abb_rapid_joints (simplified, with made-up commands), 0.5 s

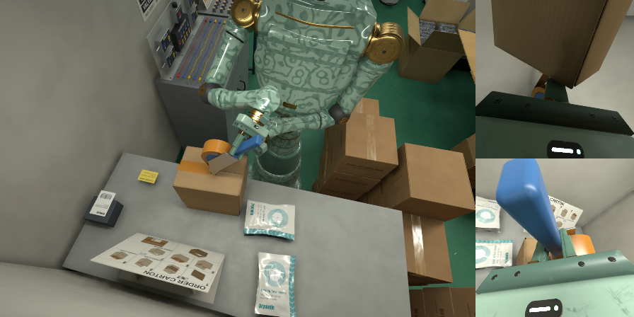R joints 45 18 -60 120 36 -134 -110, 492 -102 453, 88 -20 -43, 14 -76 64, 22. L joints 8 -2 -57 90 -52 -35 76, 417 -136 289, 86 -50 -12, 50 87 0, 0. Torso joints 593. Base. Camera 863 59 1148, -45 -19 -87, -36 93 -2
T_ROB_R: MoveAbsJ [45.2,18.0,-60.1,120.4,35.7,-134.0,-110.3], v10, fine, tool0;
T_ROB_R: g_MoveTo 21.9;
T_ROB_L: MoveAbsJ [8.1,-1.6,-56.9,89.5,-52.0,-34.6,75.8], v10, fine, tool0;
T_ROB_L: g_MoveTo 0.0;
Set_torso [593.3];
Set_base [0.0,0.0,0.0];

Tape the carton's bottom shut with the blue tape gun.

T_ROB_R: MoveAbsJ [44.7,2.4,-67.0,108.5,29.7,-141.2,-107.7], v200, fine, tool0;
T_ROB_R: g_MoveTo 0.2;
T_ROB_L: MoveAbsJ [8.3,-1.5,-57.0,88.7,-49.7,-35.1,74.7], v20, fine, tool0;
T_ROB_L: g_MoveTo 0.8;
Set_base [0.0,0.1,0.0];
